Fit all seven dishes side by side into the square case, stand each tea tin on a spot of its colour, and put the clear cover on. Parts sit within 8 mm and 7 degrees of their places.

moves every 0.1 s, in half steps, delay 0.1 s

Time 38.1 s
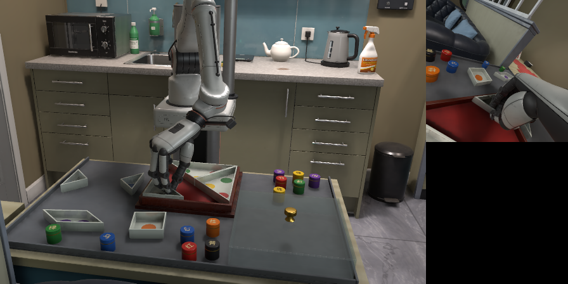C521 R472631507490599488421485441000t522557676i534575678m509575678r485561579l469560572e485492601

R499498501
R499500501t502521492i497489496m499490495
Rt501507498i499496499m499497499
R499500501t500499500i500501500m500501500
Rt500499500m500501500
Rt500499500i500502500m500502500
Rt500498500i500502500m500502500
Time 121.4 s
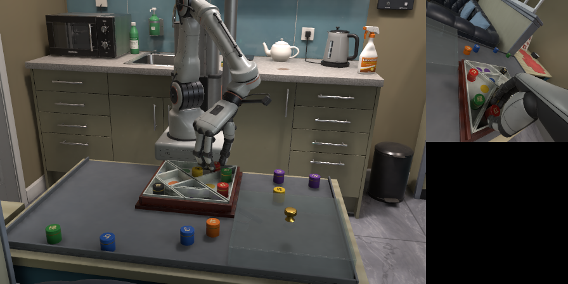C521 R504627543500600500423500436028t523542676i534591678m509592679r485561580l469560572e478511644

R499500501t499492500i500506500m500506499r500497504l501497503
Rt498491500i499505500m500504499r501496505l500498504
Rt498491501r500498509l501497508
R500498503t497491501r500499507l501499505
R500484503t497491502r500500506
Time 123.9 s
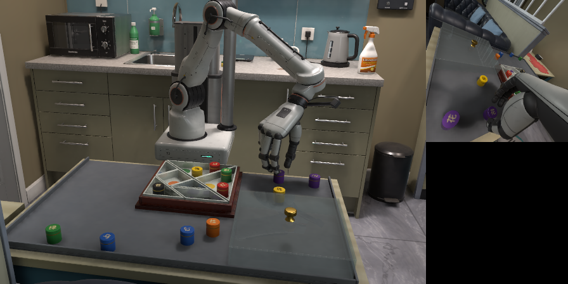C521 R555628541500600500423500436042t521535677i533598678m509598678r486557594l469555585e504521626

R499512501t500506500i500495500
R499504501500500497500t500506500i500494500m500494500
R499502501t500505500i500494500m500494500
R497500500t500500499i500494500m500499500
R499502501t500504499i500499500m500498499
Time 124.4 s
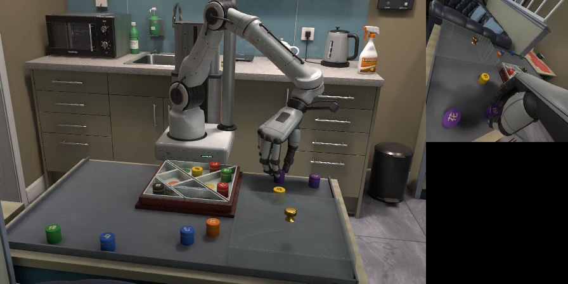C521 R555631541501600500423501436027t522541677i534590679m509591679r486557594l469555585e505521625

Rt500509498i500498499m500497498r500500497l501501498
Rt501511497i499498498m500496498r500500496l501501496
Rt501511497i499496498m500495498r500500496
Rr500500496l501501496
R497498500r500500496l501501497
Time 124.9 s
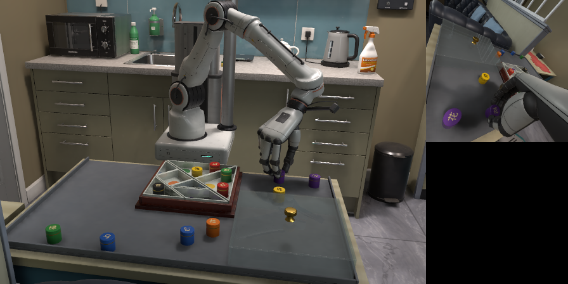C521 R555632541501600500423501436026t522543676i534590678m509591678r486557590l470556581e505521625

R494488497r500501496l501501497
R486472494r500501496l500501497
R467446482
R446426469i499495499r499501496l500501497
R419428453
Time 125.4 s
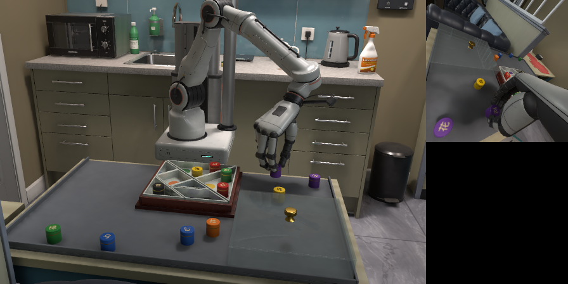C521 R550623538501600500423501436026t522543676i534590678m509591678r486558584l470558576e502519627

R400444441r500501497l500501497
R387468433
R384488433499500501500r500502498
R381500433
R384504433
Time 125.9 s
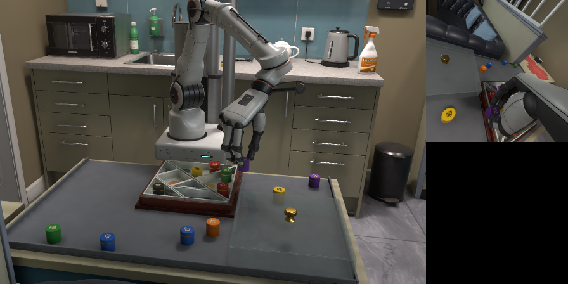C521 R522613521502600501424502435026t522543676i534590678m509591678r486560580l469559572e490516628

R383508432
R384512433
R401514442
R421514454
R447510470
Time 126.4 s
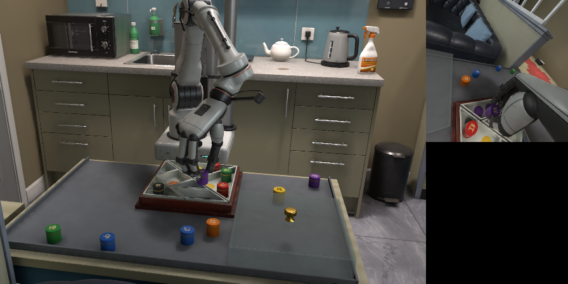C521 R493616503502600501424502435026t522543676i534590678m509591678r486560580l469559572e484517621

R469506485
hold
R497500500
hold
hold
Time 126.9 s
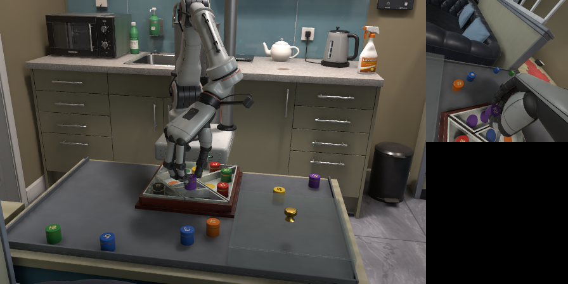C521 R487617499501600500424501436026t522543676i534590678m509591678r486560580l469559572e482518618

R500506503
R500516503
R498530504
R498540504
R500534503
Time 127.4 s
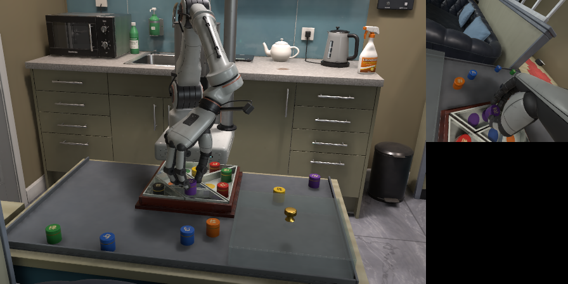C521 R487623500501600500424501436026t522543676i534590678m509591678r486560580l469559572e483518617

R499520501
R499506501
hold
hold
hold
R499500501t500505499i500498499m500497499
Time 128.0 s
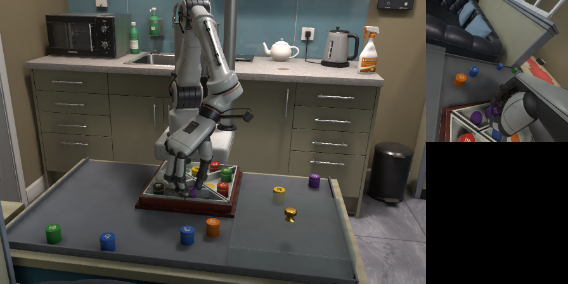C521 R487627500501600500423501436026t522543676i534590678m509591678r486560580l469559572e483519615

Rt500501500i500499500m500499500
Rt500499500i500501500m500501500
Rt500499500i500502500m500502500
Rt500498500i500503500m500503500
Rt500498500i500504501m500503500
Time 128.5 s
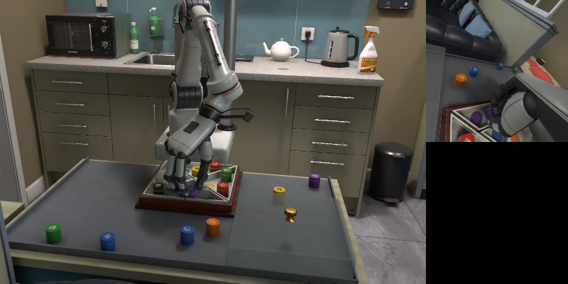C521 R487627499501600500423500436029t521541677i534590678m509592678r486560580l469559572e483519615

Rt500495500i500507501m500504500r500500504l500498504
Rt500497500i500508500m500504500r500498505
Ri500507500r500496506l501497505
R499498501i500503500m500501500r500498507l501498507
R499486501r500499506l501500505
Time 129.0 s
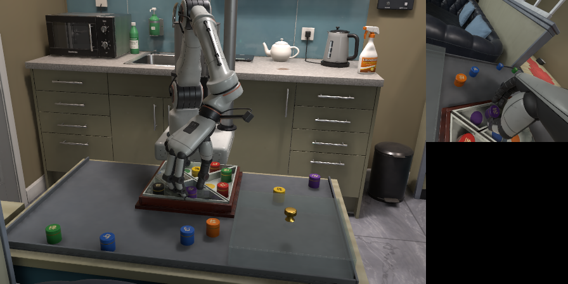C521 R487627499501600500424501436040t521537677i533599678m509597678r486557586l469556578e483519615

R499474496t500498500m500501500r500501505l500501504
R499466479r500500503l500500503
R500470456i500499500r500500503
R501482425
R501494400l501500501
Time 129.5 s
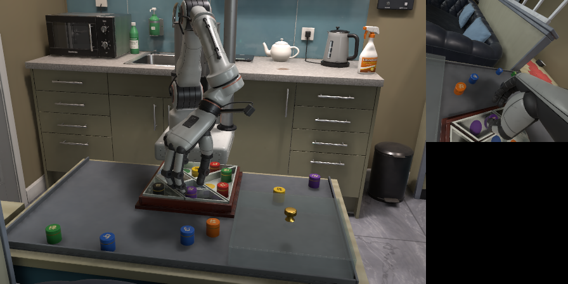C521 R488621492501600500423501436042t521535677i533598678m509598678r486557593l469556584e483520613

R500502387
R500506384
R500514398
R499520415
R499518443
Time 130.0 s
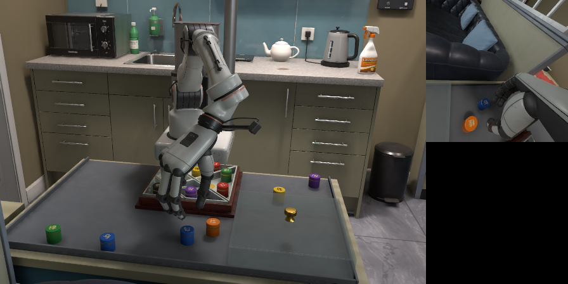C521 R488623463501600501423502436042t521535677i533598678m509598678r486557594l470556585e487538589

R498512469
R499502487496500501500
hold
hold
hold
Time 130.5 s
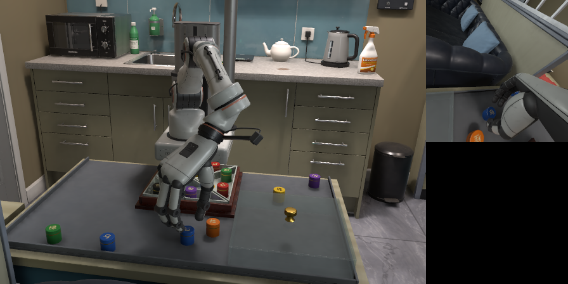C521 R489625456500600500423500436042t521535677i533598678m509598678r486557594l470556585e488547582

R499504501
R499508501
R499518501
R496522501t500503500i500497500m500497500
R497520503t500505500i500495500m500495500
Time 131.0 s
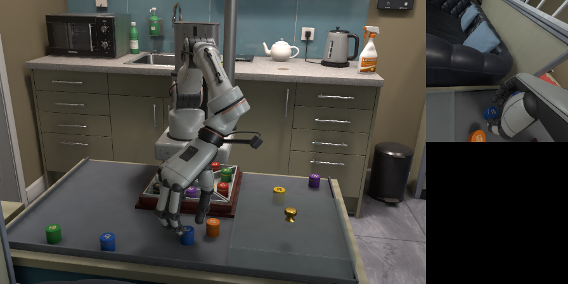C521 R489629456500600500423500436042t521535677i533598678m509598678r486557594l470556585e488547581

R499510501t500505500i500495500m500495500
R500504503t500505500i500495500m500495500
R499502501t500504500i500495500m500495500
R499500501t500504500i500495500m500495500
Rt500499500i500495500m500501500
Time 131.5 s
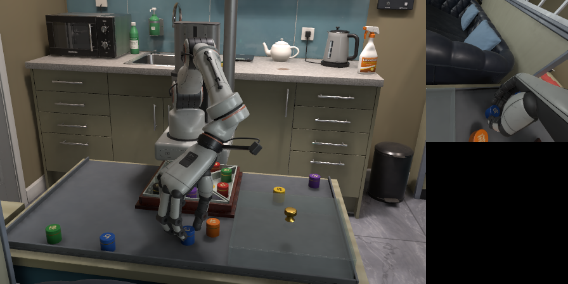C521 R488631456500600500423500436028t521541677i533590678m509591678r486557594l470556585e488548581

Rt500503499i500499499m500499499
Rt500508498i500498499m500497499r500500498l500500498
Rt501509498m500496499r500500496l501500496
R499500501r500500496
R498498504i499497499r500500496l501501496
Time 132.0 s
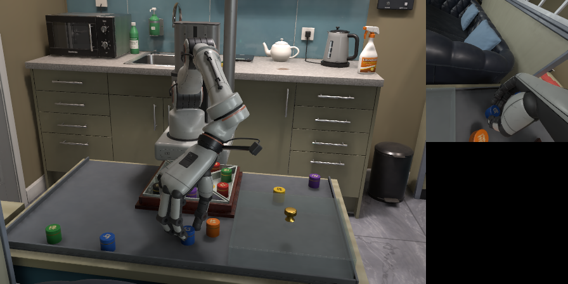C521 R488632456500600500423500436026t521542677i534589678m509590678r486557591l470556582e488548581

R498484510t501508498m500496498r500500496l501501496
R498466518499502499500t501509498i499496499m500495498r500500496
R497436547499504499500r499501496l500500497
R497418581500506500500r499501496l500500497
R497428607500510500500t500510498r500501496l500501497
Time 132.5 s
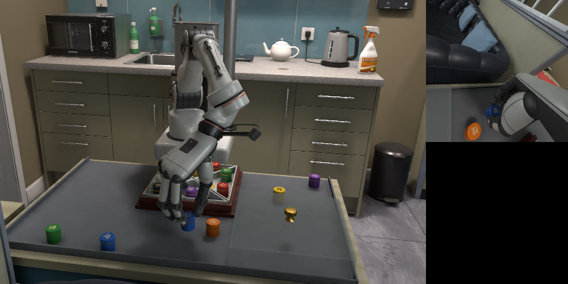C521 R488622463501600499422500437026t522542677i534589678m509590678r486557585l470557576e488542586

R497454624503512500500r500501497l500501497
R497476636503512500500i499495499r500501497l500501498
R496492644503512500500r499502498l500501498
R495508637504512502500l500501499
R497516616504510502500
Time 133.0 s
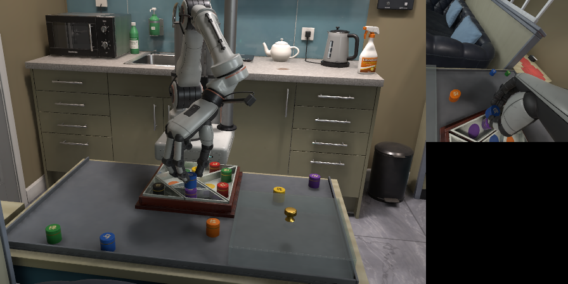C521 R488614498501600497416499446026t521542677i533589678m509590678r486559580l469559572e484520614

R498518579506508500500r500502499
R497512547
R498506521
hold
hold
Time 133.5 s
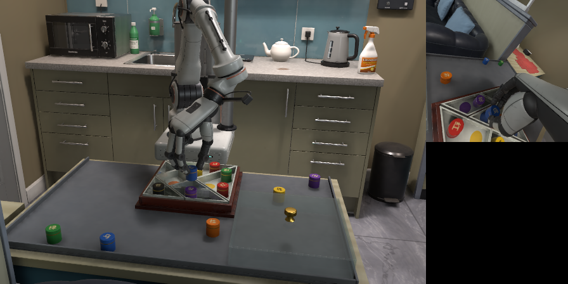C521 R487617514501600499414500450026t521542677i533589678m509590678r486561579l469559572e482515626

hold
R499502501
R500508500
R500518500
R500528500
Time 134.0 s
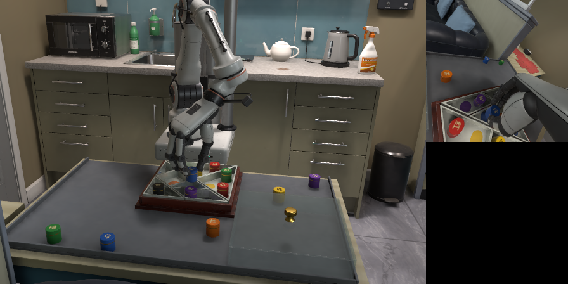C521 R487619513501600500414500450026t521542677i533589678m509590678r486561579l469559572e482515625

R499532501
R500530503
R500520503
R499510501
hold
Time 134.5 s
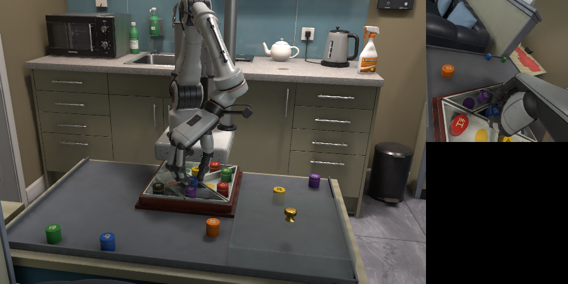C521 R488627513501600500414500450026t521542677i533589678m509590678r486561579l469559572e483516622

hold
R499500501t501508498i500497499m500496499
Rt500503500i500499500m500499500
Rt500499500i500501500m500501500
Rt500498500i500501500
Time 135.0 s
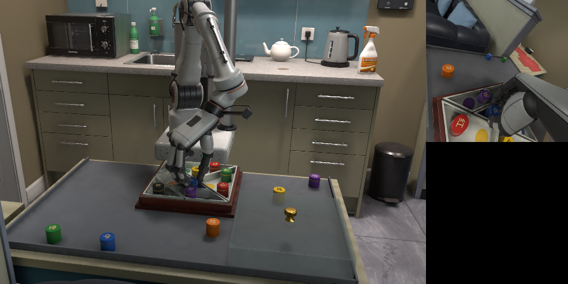C521 R487627513501600500414501450027t521542677i534589678m509591678r486561579l469559572e483516622

Rt500498500i500502500m500502500
Rt500497500i500503500m500502500
Rt500494500i500508500m500505500r500499502l500499502
Rt500494500i500508500
Rt500497500i500507500m500502500r500497508l501498507
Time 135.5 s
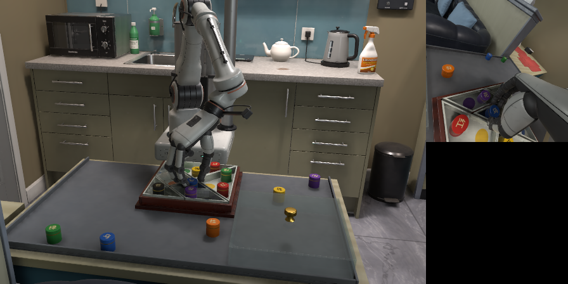C521 R487627513501600500414501450037t521537677i534594678m509596678r486560581l469558573e483516622

R499498501t501500500r500498506l501498505
R499484501l502497505
R493470498t500499500i500502500m500501500r500500503l501498504
R479464487t500499500i500499500
R460468472r500500503l500500502
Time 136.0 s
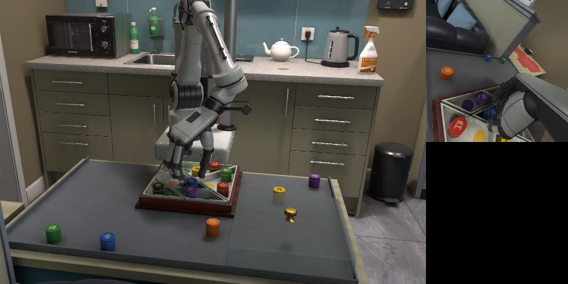C521 R486623512501600500414500450042t521535677i534600678m509597678r486558589l470554581e483516623

R430482453m500501500r500500503l500500502
R405494435r500500503l500501502
R392498424r500500503
R383498418r500499502
R381498415
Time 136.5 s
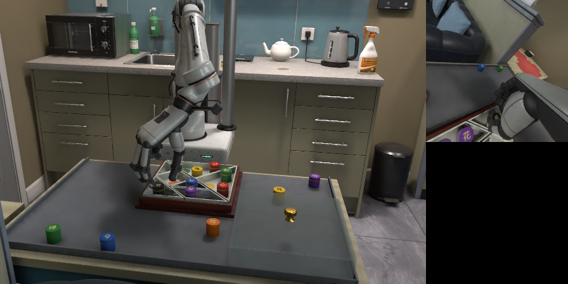C521 R464620496501600501414501450042t521535677i534599678m509598678r486558593l469555584e478519615

R381500415
R382502416
R382504416
R381510415
R385518416
